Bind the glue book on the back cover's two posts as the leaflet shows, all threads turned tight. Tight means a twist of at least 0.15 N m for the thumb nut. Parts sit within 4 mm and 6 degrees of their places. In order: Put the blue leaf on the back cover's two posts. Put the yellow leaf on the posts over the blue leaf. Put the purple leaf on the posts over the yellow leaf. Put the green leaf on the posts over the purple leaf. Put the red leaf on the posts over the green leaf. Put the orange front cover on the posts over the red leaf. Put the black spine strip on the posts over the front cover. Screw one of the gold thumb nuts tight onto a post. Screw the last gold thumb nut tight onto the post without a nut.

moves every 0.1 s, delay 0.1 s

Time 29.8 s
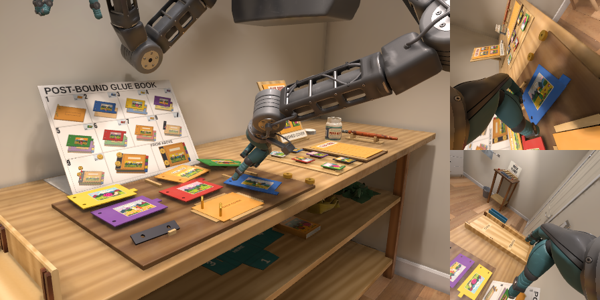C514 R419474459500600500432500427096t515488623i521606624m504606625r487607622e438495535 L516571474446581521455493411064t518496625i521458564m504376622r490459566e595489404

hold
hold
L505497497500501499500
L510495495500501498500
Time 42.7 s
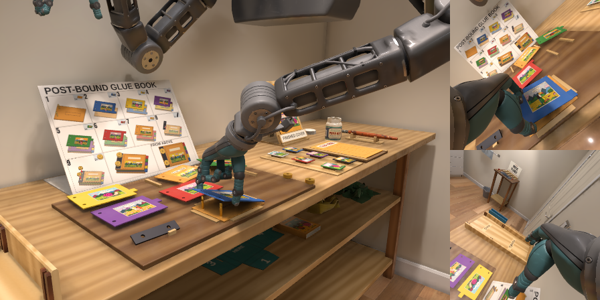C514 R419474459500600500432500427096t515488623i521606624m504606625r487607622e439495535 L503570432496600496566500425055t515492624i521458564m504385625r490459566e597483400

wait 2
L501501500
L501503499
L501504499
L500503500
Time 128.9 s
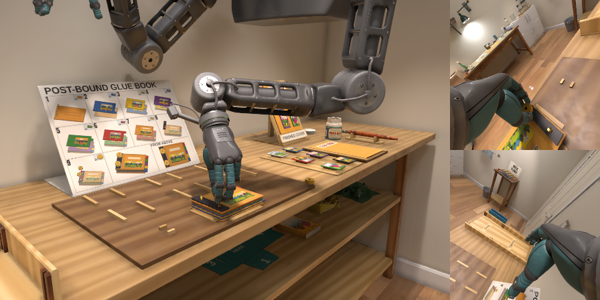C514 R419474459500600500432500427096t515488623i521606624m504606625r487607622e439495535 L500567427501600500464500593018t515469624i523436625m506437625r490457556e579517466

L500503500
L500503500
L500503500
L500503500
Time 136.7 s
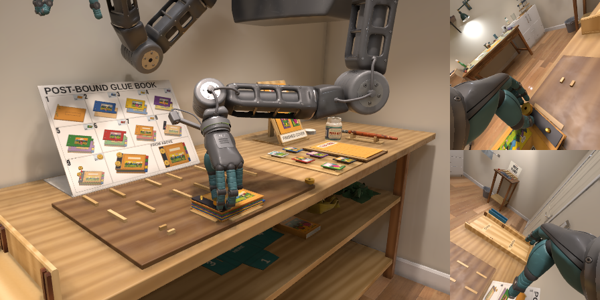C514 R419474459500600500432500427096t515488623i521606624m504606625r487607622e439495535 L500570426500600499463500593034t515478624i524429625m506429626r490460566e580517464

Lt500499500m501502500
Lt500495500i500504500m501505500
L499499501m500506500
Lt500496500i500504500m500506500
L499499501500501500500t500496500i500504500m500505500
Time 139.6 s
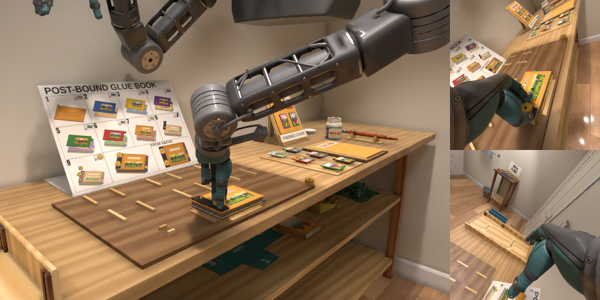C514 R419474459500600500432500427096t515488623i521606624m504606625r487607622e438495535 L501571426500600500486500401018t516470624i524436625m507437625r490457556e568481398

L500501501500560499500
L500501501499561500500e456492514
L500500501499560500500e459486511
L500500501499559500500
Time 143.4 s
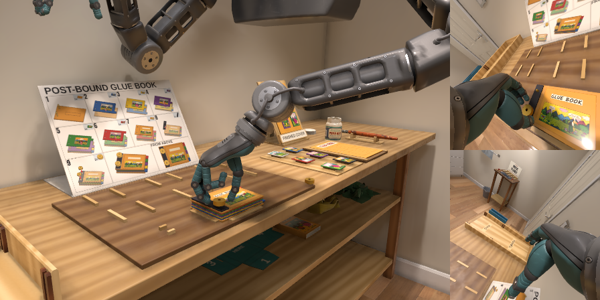C514 R419474459500600500432500427096t515488623i521606624m504606625r487607622e438495535 L501569427501600501599499515034t515477624i524428625m507428625r490460566e607491410

L499500500499439500500
L499500500499439500500
L499501500500439499500
L500502500500440499500e457527555
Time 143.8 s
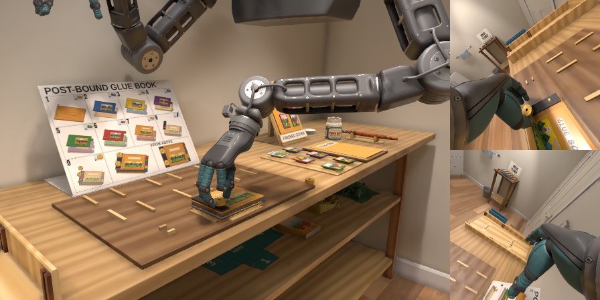C514 R419474459500600500432500427096t515488623i521606624m504606625r487607622e438495535 L500568427499600501549500587034t515477624i524428625m507428625r490460566e600511438

L500503501500441499500
L500503501499449499500
L499503502500462498500
L500502501500477498500
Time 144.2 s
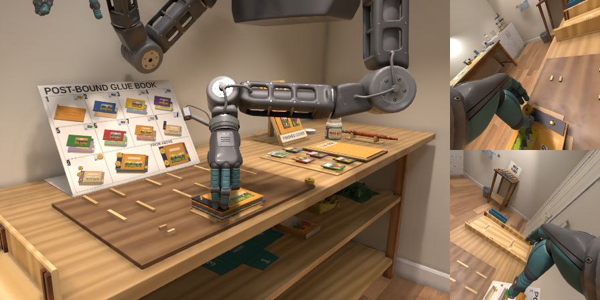C514 R419474459500600500432500427096t515488623i521606624m504606625r487607622e439495535 L500569426499600500483500599034t515477624i524428625m507428625r490460566e587516452

L500501500500490499500
hold
L500500500500500500500
hold
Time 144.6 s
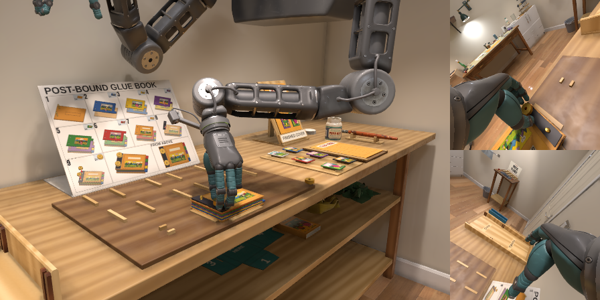C514 R419474459500600500432500427096t515488623i521606624m504606625r487607622e439495535 L500570426500600500463500593034t515477624i524428625m507428625r490460566e581517457

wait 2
L500500501t500495500i500509500m500505500
Le499500497
Li500504500m500506500
L499500500500501500500t500496500m500506500
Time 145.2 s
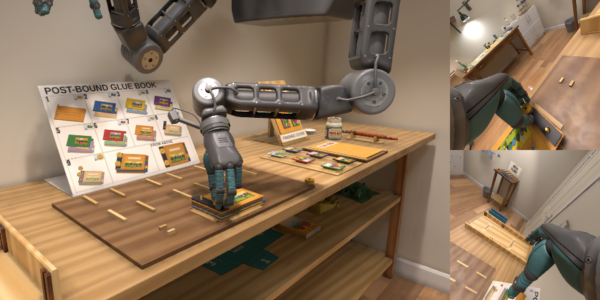C514 R419474459500600500432500427096t515488623i521606624m504606625r487607622e438495535 L500570426500600500463500593025t515473624i524435625m507432626r490460566e581517456

L499500501500509500500
L500500501500520500500t499500500i500501500m500501499
L500500501500536500500t500497499i500503500m500503498r500500499
L499500500500549500500t500494498i499504499m499504498r500500497e541489460
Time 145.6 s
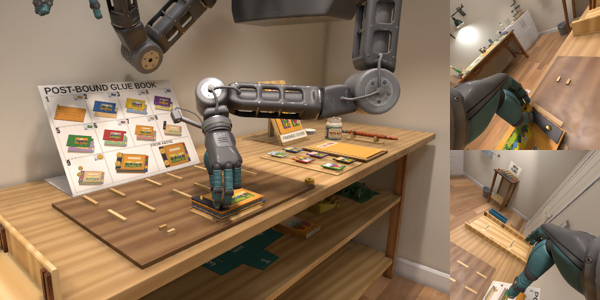C514 R419474459500600500432500427096t515488623i521606624m504606625r487607622e438495535 L500570427500600500480500598022t515471624i524435625m507435626r490460566e587516451

L500500500500556501500t500496499i499502500
L500499500500559501500t500495499i500503499m500505499r500500497e542474445
L500499500500560500500t500493498r500500497
L500499499501560500500t500492498i500504499
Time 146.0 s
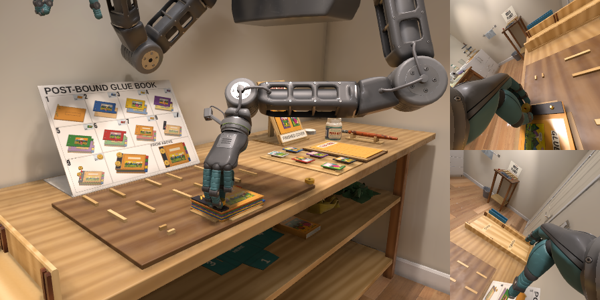C514 R419474459500600500432500427096t515488623i521606624m504606625r487607622e438495535 L500570427500600500545500589019t516470624i523437625m506436625r490460563e601510437

L500500500501560500500t499490497m500505498r500500497e516459443
L500500500501559501500t499489497i499504499m500506498r500499497
L500500499501553501500t500488497i499505499m500507498
L500500499501546500500r500499498
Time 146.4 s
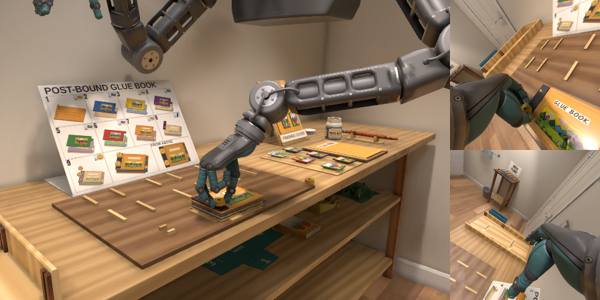C514 R419474459500600500432500427096t515488623i521606624m504606625r487607622e439495535 L501570428501600500596499527018t515470624i524438625m506436625r490459559e608495415

L499500499501541500500t500487497m500508497r500499498
L499500499501538500500
L500501498501535500500
L500501498500534499500
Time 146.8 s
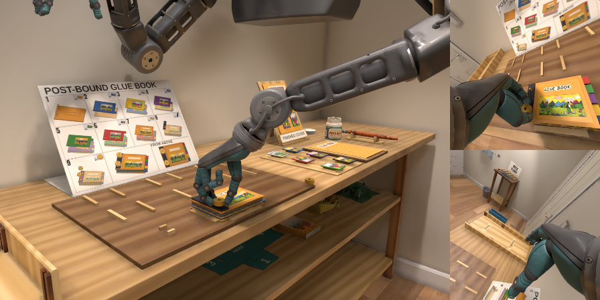C514 R419474459500600500432500427096t515488623i521606624m504606625r487607622e439495535 L502570427500600500593500464017t515470624i524438625m507437625r490458556e598479397

L499501498500536499500t500489497i499504499m499506498r500499500
L499501498500538499500t499491497i499504499
L499500499501540500500i499503499
L499500499501545500500t498492498m500506498
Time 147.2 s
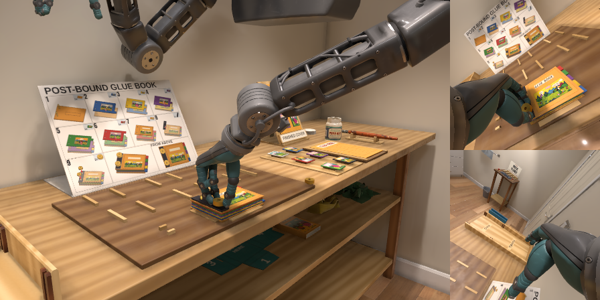C514 R419474459500600500432500427096t515488623i521606624m504606625r487607622e439495535 L502570426501600500566499424018t516469624i523437625m506436625r490457556e588476394

L498500499500553500500t498490497i500504498e456505504
L498500499500558500500t498488496i500506498m500507497
L498500499500560500500
L498500500500561499500m500508497e444499513
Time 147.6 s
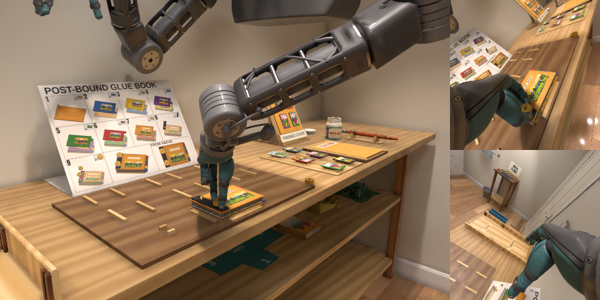C514 R419474459500600500432500427096t515488623i521606624m504606625r487607622e438495535 L502571426500600500510500400017t516469624i524437625m506436625r490457556e575478395

L498500501499561499500
L498500501499561499500i499504499
L498500501499561500500e456493517
L498500502499560500500
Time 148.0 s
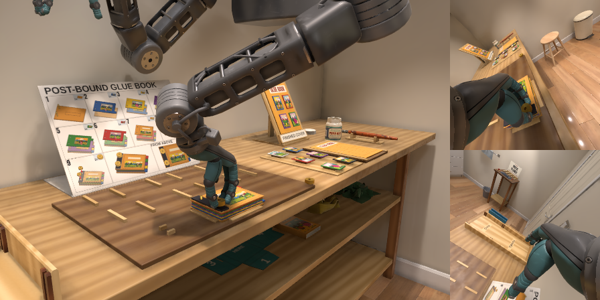C514 R419474459500600500432500427096t515488623i521606624m504606625r487607622e438495535 L502571425500600501426500433017t515470624i524438625m507436625r490457556e552476402

L498500502499558499500
L499500502499550499500
L499500502499538499500e484492505
L499500502499523500500
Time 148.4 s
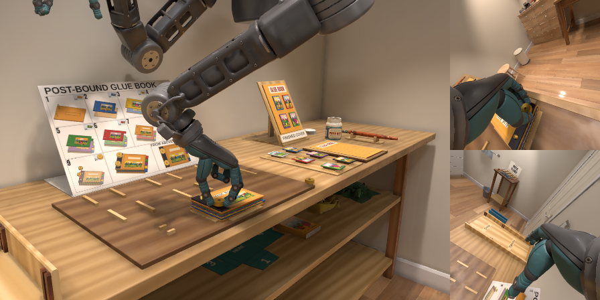C514 R419474459500600500432500427096t515488623i521606624m504606625r487607622e439495535 L501571425500600501400500500017t515470624i524438625m507436625r490457556e543473405

hold
hold
hold
Lt500491498i499503499m500506498
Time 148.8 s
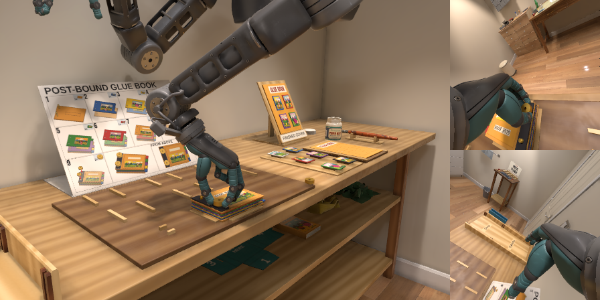C514 R419474459500600500432500427096t515488623i521606624m504606625r487607622e438495535 L501571426500600501401500513017t515469624i524438625m507436625r490457556e542472405

L500500502500499500500t500497500i500501500m500502500
L500499501500491500500t500501500i500499500m500499500
L500498501500480500500t500503500i500497500m500497500
L500497501500464500500t499505500i500494500m500494500
L500497500500452500500t500507500i500492500m500493499r500502504e519506492
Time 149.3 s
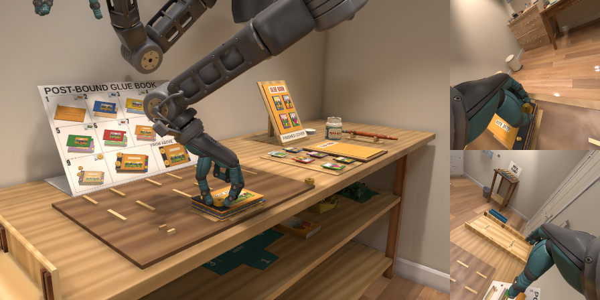C514 R419474459500600500432500427096t515488623i521606624m504606625r487607622e438495535 L501570426500600500400500496023t515472624i524435625m507434626r490457556e543473405

L501498498500444500500t500505500i499493500m500496499r500501505
L501499499500441500500i499497500r500501505
L501500499500440500500r500501505e540507485
L501500499500441500500i500501500r500501505
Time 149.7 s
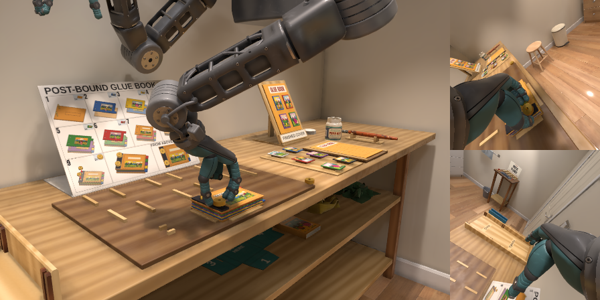C514 R419474459500600500432500427096t515488623i521606624m504606625r487607622e439495535 L501569426501600500432500427034t515477624i523428625m507429625r490458561e553476401

L500500499500441500500
L501500500500440501500e553502488
L501500501500440501500
L501500500500442501500e551494492
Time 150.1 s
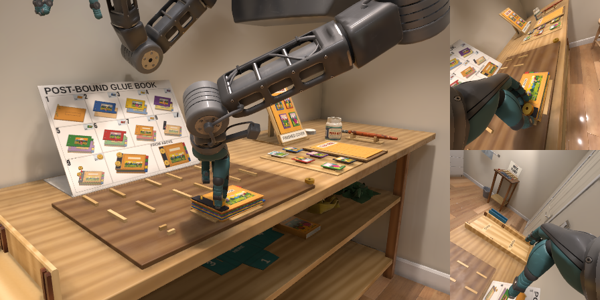C514 R419474459500600500432500427096t515488623i521606624m504606625r487607622e439495535 L501569426501600499518499402034t515478624i523429625m507429625r490459566e577477395

L501500501501448501500
L501500501500454501500
L500500502500459501500e528498501
L500500503500462500500e528507507
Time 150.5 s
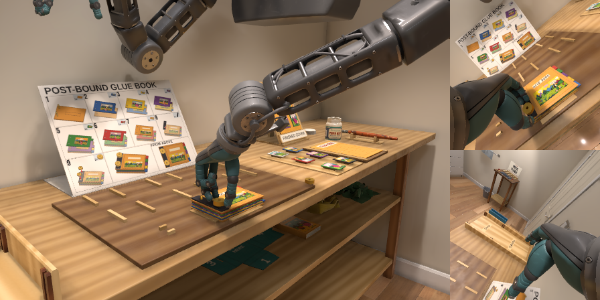C514 R419474459500600500432500427096t515488623i521606624m504606625r487607622e439495535 L502569426501600500575499434034t515478624i523429625m507429625r490459566e592475394

L500500502500465500500
L500500501500466500500
L499499501500464501500
L499500501500460501500
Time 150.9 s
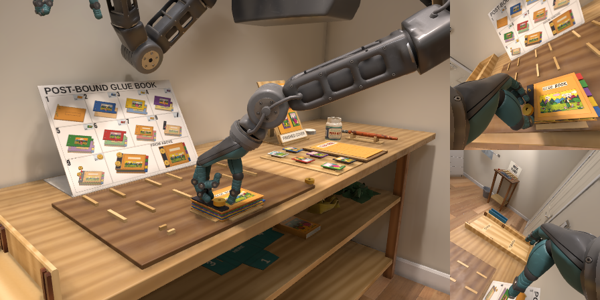C514 R419474459500600500432500427096t515488623i521606624m504606625r487607622e439495535 L502569427501600501597499475034t515478624i523429625m507429625r490459566e602482400

L499500501500457501500
L499500500500451500500
L499500499499445500500
L499500500499440500500
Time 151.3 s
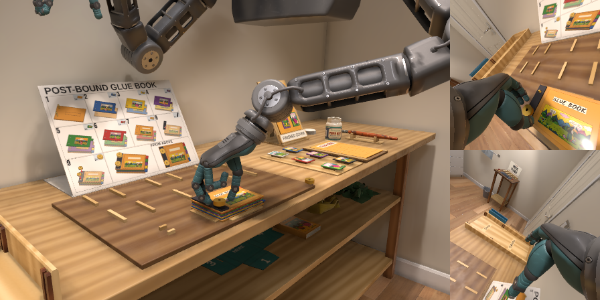C514 R419474459500600500432500427096t515488623i521606624m504606625r487607622e438495535 L501569427501600501592499539034t515478624i523429625m507429625r490459566e608497417

L499499500499439500500
L499500500500439500500
L499502500500439499500e462532556
L499503501500440499500
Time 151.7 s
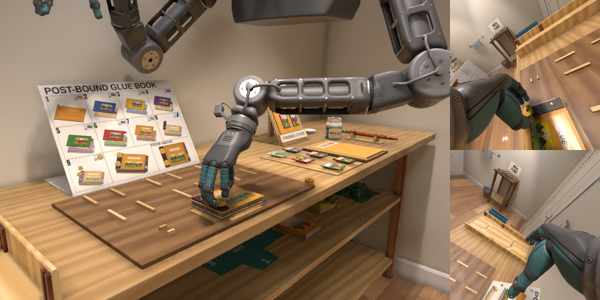C514 R419474459500600500432500427096t515488623i521606624m504606625r487607622e438495535 L500569427499600501534499594034t515478624i523429625m507429625r490459566e599512440

L499502501499443498500
L500503502500453498500
L500503502500466499500e467504524
L500502501500481499500
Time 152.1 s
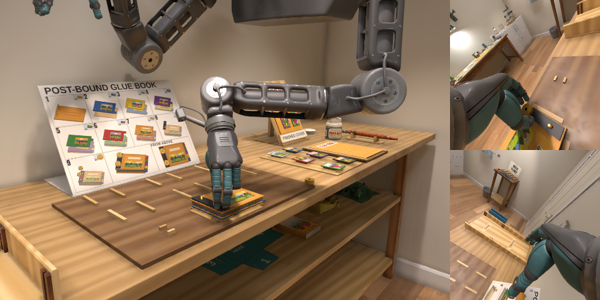C514 R419474459500600500432500427096t515488623i521606624m504606625r487607622e438495535 L500570427499600500469500595034t515478624i523429625m507429625r490459566e583517455

hold
hold
hold
L500500500500500500500
Lt500496500i500504500m499504500
